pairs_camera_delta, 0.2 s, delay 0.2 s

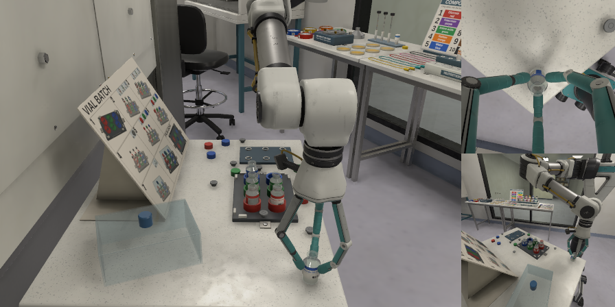R 144 191 724, 1 90 44, 97 -11 20, 26, tips 0 -20 199, 16 9 199, -16 10 199. Base. Camera 536, -1 -89 -45

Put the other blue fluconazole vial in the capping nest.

position x=-1 y=-36 z=-9 grip=-16 thumb thumb_x=+0 thumb_y=+9 thumb_z=-3 index index_x=-11 index_y=-7 index_z=-5 middle middle_x=+11 middle_y=-7 middle_z=-5 | base forward=+0 left=+0 turn_left=+0.0
